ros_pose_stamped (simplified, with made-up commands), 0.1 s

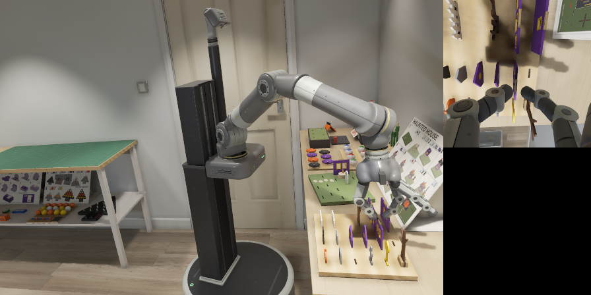R 681 -357 122, 8 3 -100, 97 23 8, 12, tips 0 -19 176, 30 123 159, 0 16 178, -30 125 157. Base. Camera 685 -1289 649, -45 84 -31, 89 43 -12
pose: {position: {x: 0.6813, y: -0.3568, z: 0.1221}, orientation: {x: 0.619, y: 0.784, z: 0.034, w: 0.022}}
gripper: {position: 0.0119}
thumb: {thumb_x: 0.0000, thumb_y: -0.0190, thumb_z: 0.1757}
index: {index_x: 0.0303, index_y: 0.1227, index_z: 0.1588}
middle: {middle_x: 0.0000, middle_y: 0.0162, middle_z: 0.1782}
ring: {ring_x: -0.0303, ring_y: 0.1245, ring_z: 0.1569}
base: {forward: 0.0000, left: 0.0000, turn_left: 0.000}

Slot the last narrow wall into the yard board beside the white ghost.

pose: {position: {x: 0.6812, y: -0.3561, z: 0.1227}, orientation: {x: 0.620, y: 0.783, z: 0.034, w: 0.026}}
gripper: {position: 0.0121}
thumb: {thumb_x: 0.0000, thumb_y: -0.0185, thumb_z: 0.1760}
index: {index_x: 0.0303, index_y: 0.1253, index_z: 0.1563}
middle: {middle_x: 0.0000, middle_y: 0.0159, middle_z: 0.1784}
ring: {ring_x: -0.0303, ring_y: 0.1246, ring_z: 0.1568}
